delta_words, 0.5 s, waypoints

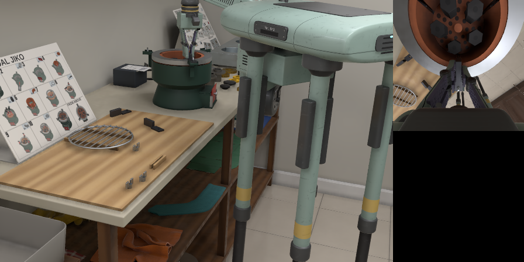R -16 388 1889, 0 100 0, 95 0 31, 11. Base. Camera 606, 1 35 94, 100 -3 0

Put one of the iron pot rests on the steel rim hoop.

R down 1 tipaway 0 open 12 B500500500
